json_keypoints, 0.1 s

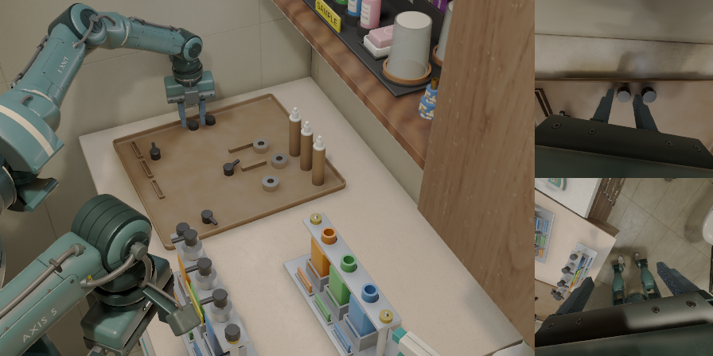R 416 -9 353, 0 0 -100, 0 -100 0, 110. L 42 776 28, 0 0 -100, 81 58 0, 34. Base. Camera 750 -380 1063, -30 67 -67, 92 39 -2
{"right": {"points": [416.4, -8.9, 473.1, 416.4, 56.2, 353.1, 416.4, -73.8, 353.0]}, "left": {"points": [42.1, 775.9, 148.2, 63.6, 791.6, 28.1, 19.8, 760.1, 28.3]}, "base": [0.0, 0.0, 0.000]}

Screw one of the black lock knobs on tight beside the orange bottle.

{"right": {"points": [416.3, -9.2, 473.1, 416.3, 55.9, 353.2, 416.3, -74.1, 353.1]}, "left": {"points": [42.1, 775.8, 138.5, 63.6, 791.7, 18.5, 19.8, 760.2, 18.6]}}
